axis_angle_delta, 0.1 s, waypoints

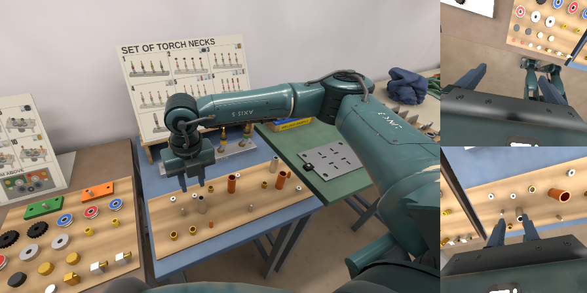R 421 -97 917, 0 0 -100, -2 -100 0, 35. L 314 364 1067, 0 0 -100, 0 -100 0, 110. Base. Head -24 41. Camera 106 -34 1315, 69 -31 -65, -41 -91 0

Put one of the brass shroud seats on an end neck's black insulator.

right position: -4.2 1.9 -1.9; rotation: 0.71 0.70 0.06 0.4
left position: 0.0 0.0 0.0
base: 0.0 -0.1 0.0
head: 0.4 0.0
